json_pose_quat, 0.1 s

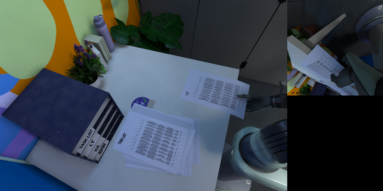R 129 -261 750, 98 12 14, 14 2 -99, 10, tips 15 34 123, 21 58 125, 4 61 125, -12 62 122, -27 63 109. Camera 326 274 1569, 30 -40 -86, -91 -39 -13
{"arm": {"position": [0.129, -0.261, 0.750], "rotation": [0.565, -0.491, 0.435, -0.500], "gripper": 0.010, "thumb": [0.015, 0.034, 0.123], "index": [0.021, 0.058, 0.125], "middle": [0.004, 0.061, 0.125], "ring": [-0.012, 0.062, 0.122], "little": [-0.027, 0.063, 0.109]}}

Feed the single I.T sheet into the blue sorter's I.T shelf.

{"arm": {"gripper": 0.000, "thumb": [0.016, 0.044, 0.119], "index": [0.021, 0.052, 0.122], "middle": [0.004, 0.058, 0.124], "ring": [-0.012, 0.056, 0.122], "little": [-0.027, 0.059, 0.109]}}
